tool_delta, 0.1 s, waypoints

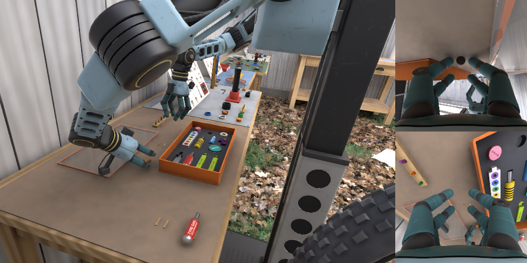R -60 336 858, -8 99 -11, 81 0 -59, 25, tips 18 -21 131, 19 21 131, -19 21 131, -19 -21 131. L -132 395 642, 48 64 60, -78 0 63, 25, tips 19 20 131, 19 -21 131, -19 -21 132, -19 21 131. Base. Camera 422, 3 42 91, 100 -8 0

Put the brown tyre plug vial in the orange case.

R500500501500500499499t500500500i500500500m500500500r500499500 L500500501500500500488t500494500i500505500m500506500r500495500 B500500500
